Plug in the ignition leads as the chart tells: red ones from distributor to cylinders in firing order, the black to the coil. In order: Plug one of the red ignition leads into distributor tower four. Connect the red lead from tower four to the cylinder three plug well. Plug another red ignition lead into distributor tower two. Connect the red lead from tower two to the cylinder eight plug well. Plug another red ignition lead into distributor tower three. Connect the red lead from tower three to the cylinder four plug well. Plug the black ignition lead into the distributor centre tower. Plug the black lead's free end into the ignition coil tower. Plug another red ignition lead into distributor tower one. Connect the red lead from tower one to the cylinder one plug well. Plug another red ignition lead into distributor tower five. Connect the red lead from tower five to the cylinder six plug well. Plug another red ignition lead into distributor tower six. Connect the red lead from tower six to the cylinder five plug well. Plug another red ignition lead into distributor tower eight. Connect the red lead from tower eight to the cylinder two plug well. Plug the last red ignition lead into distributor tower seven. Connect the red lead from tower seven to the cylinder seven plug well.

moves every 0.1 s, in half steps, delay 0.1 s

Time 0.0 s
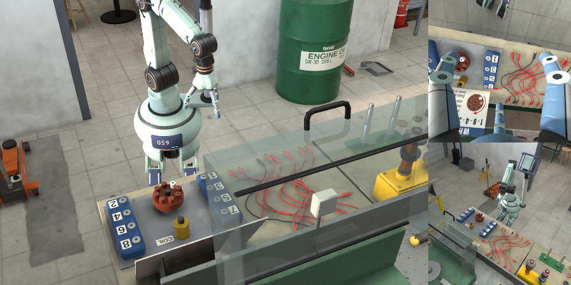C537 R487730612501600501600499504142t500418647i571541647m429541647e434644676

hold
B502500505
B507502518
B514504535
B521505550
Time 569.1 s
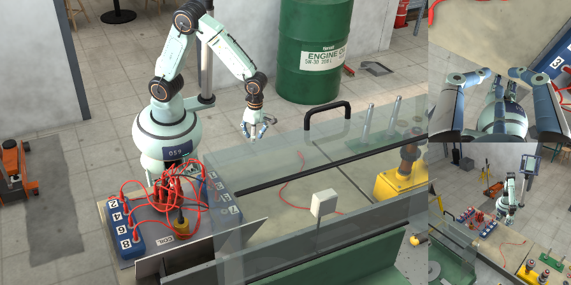C537 R537773616499600500407499463036t500474646i522513647m477513647e474653642

R610544545500508498500
R610544545500506498500
R608544543500506498500
R608546543502506498500
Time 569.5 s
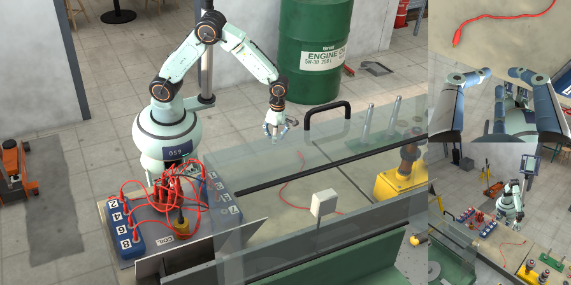C537 R560782626499600499405499468036t500474646i522513647m477513647e493663641

R606544543502508498500
R598542541500506498500
R588538536500506498500
R569528527
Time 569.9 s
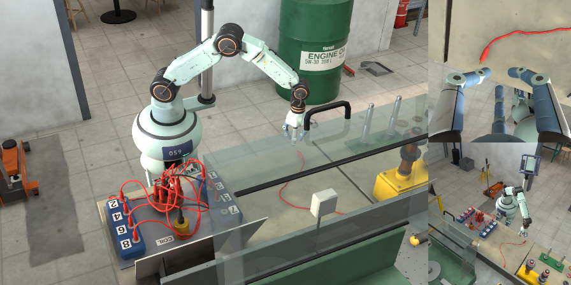C537 R582791636499600500404499473036t500474646i522513647m477513647e510678645

R549520520500502498500
R524512509500502498500
hold
hold
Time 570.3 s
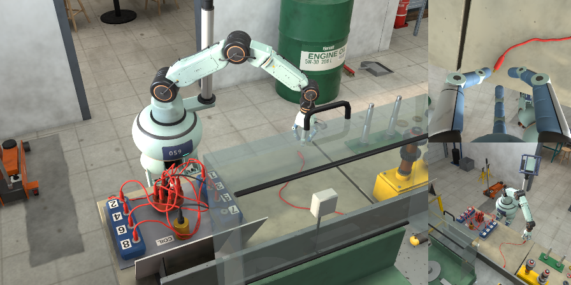C537 R591795639499600500403499475036t500474646i522513647m477513647e518687647

hold
hold
R498514500
R496532498500498500500
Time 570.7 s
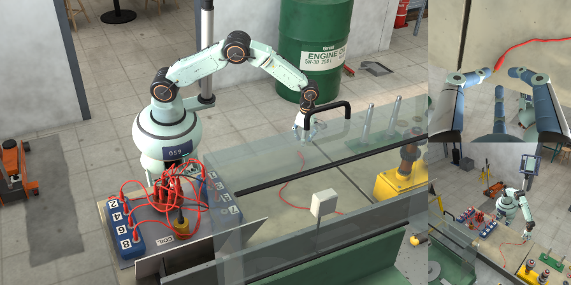C537 R591795639500600500403500475036t500474646i522513647m477513647e518687647

R494548498
R494556498
R494556498
R494554498500498500500
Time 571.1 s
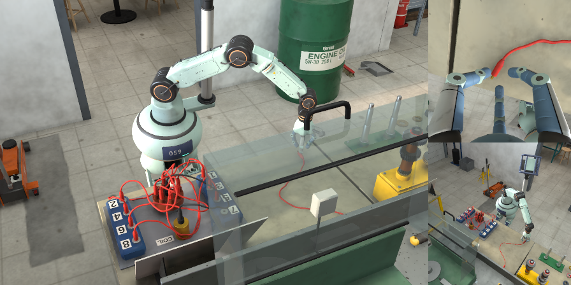C537 R590806639499600500403499474036t500474646i522513647m477513647e520691646

R496546498
R498538500
R500528500
R500520500
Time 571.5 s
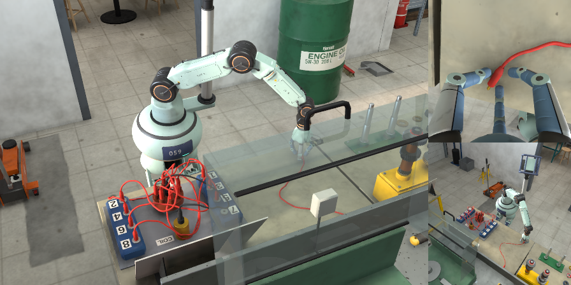C537 R589815639499600500404499473036t500474646i522513647m477513647e523696645

R500510500
Ri501500500
hold
hold
R500508500t500504500i497498500m504498500
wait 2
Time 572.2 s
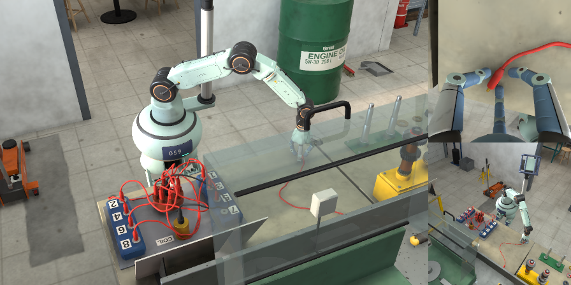C537 R589816639500600500404500473035t500474646i522513646m477513646e524697645

R500506500t500504500i497498500m503498500
Ri497498501m503498501
Rt500504501m503498501
Rt500504501i497498501m503498501
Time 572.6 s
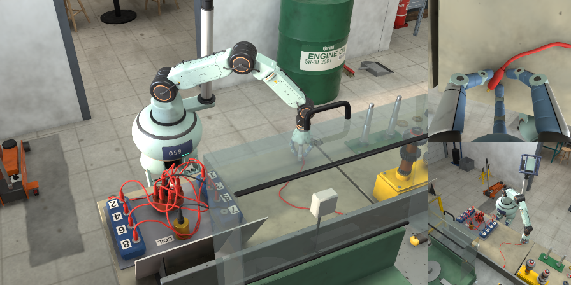C537 R589816639500600500404500473026t500479646i518511646m481511646e524697645

Rt500502500i496498500m504498500
Rt500499500i495497500m500500499
Ri495497500
Rt500507498i493496497m507496497
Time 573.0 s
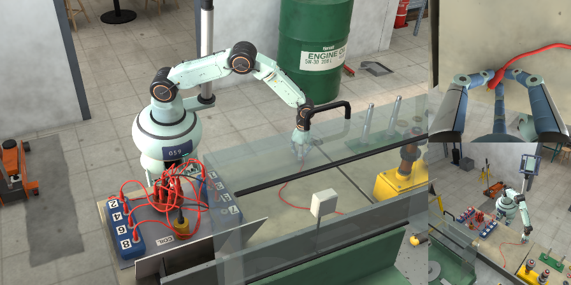C537 R589816639500600500404500473022t500480647i515509647m483510647e524697645

Rt500518492i482490489m520489489
Rt500526485i473484479m529483480
Rt500527484i472482477m527483480
Ri476481479m520484484
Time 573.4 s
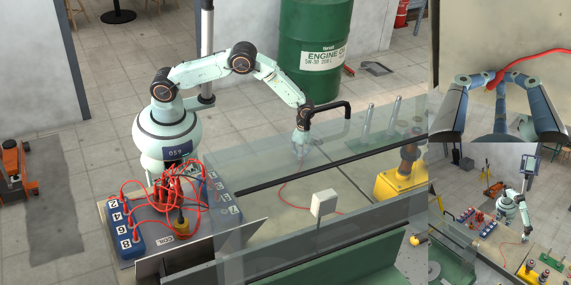C537 R590816639500600500404500473009t500483646i507509644m495508642e524697645

Rt500525485i480480481m514483487
hold
Ri481479481
Rm513482488
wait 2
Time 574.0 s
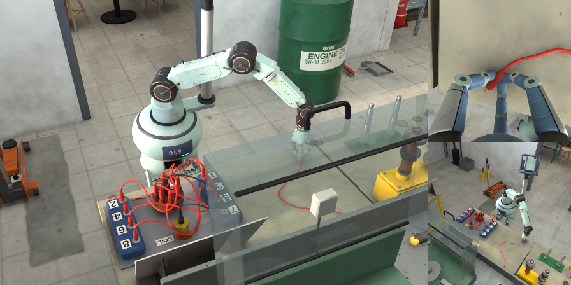C537 R590816639500600500404500473009t500483646i508508644m495507642e524697645

R498478496500498500500t500526485i482478482m511482489
R495446488498494500500
R493410468496484500500
R487390447496472500500t500527484i482478482m509482489
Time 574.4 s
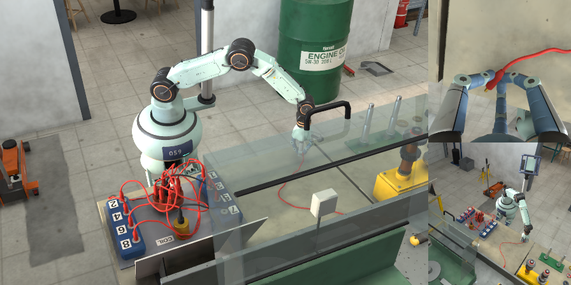C537 R589808637501600499405500470008t500482646i508507644m496507642e522693645

R485388429494466498500
R484394419494462498500
R484398417494458498500t501528483i484478483m508481490
R482398415492458496500
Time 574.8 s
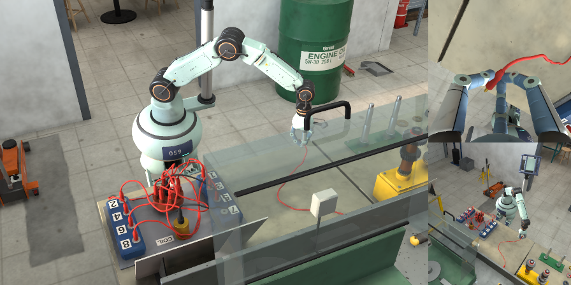C537 R586784621503600496416500445008t500482646i508507644m495507642e511680641

R482396415492458496500t501528483m507481491
R482396415494458496500
R482398415496458494500t501528483i485477483m505481491
R482398417494458492500
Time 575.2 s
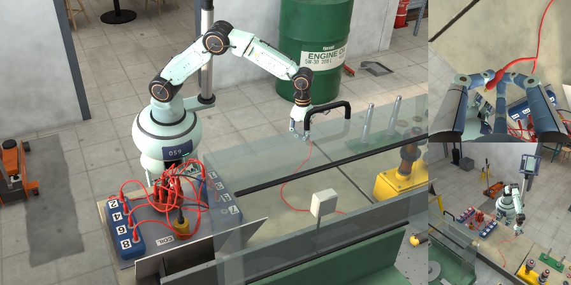C537 R582761602510599493438500421008t500482646i508507644m495506642e500671636

R482394421491460488500
R483390429489464482500t501528482i486477484m504481492
R483386437489470474500
R483382443486476467500t501529482i486476484m503481493
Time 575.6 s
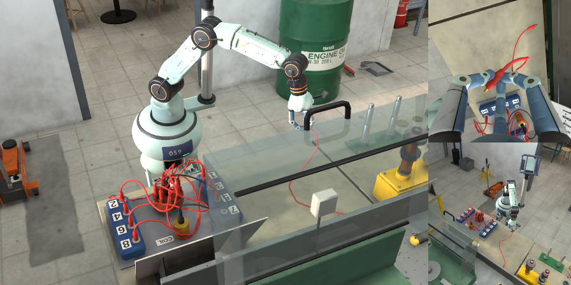C537 R579737585524597491463500407008t500482646i508506644m495506642e490665633

R484382453486480459500
R484380459486482453500t501529482i487477485m502481493
R484378461488484451500
R486380461490484450500
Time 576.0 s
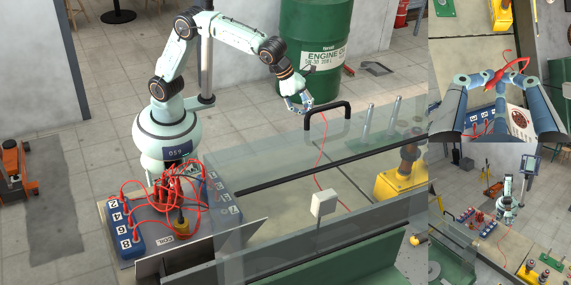C537 R576710574555582487478500403008t500481646i508506644m494505642e475656635

R488382459492484448500
R488382459492484448500t501530481
R488390463494486452500
R490404466496486458500
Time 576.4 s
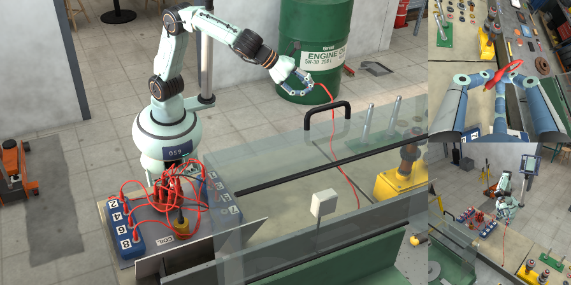C537 R574683565583555491489500401008t500481646i507506644m494505643e465652636

R495426474496490466500
R499450482499492476500
R500474492499496486500
hold
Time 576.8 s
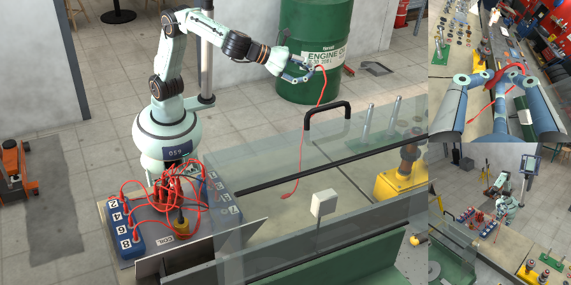C537 R573667560593536496496500400008t500481646i507506644m494505643e463653633

hold
hold
Rt501531481i488478485m502482493
Rt501531480
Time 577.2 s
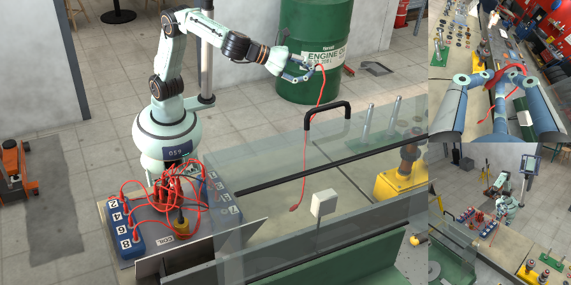C537 R573667560594534496496500400008t500481646i507506644m494505643e463653633

R500500500
hold
hold
hold
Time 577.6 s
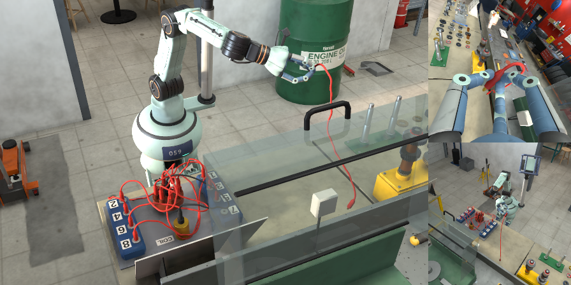C537 R573667560594534496496500400008t500481646i507506644m493505643e463653633

hold
hold
Rt501531480
Rt501531480
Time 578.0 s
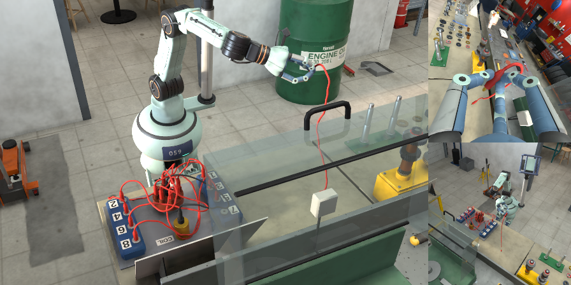C537 R573667560594534496496500400008t500481646i507506644m493505643e463653633

Rt501531480m502482494
Rt501531480
Rt501531480
Rt501531479
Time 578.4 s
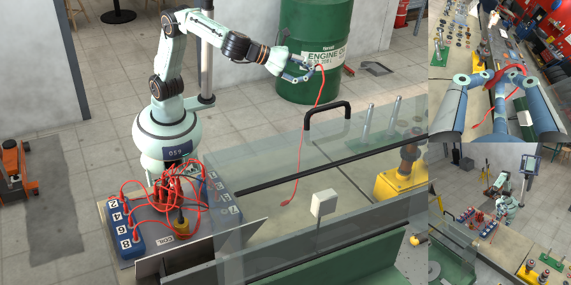C537 R573667560594534496496500400008t500481646i507506644m493505643e463653633

Rt501531479
Rt501531479
Rt501531480
Rt501531480
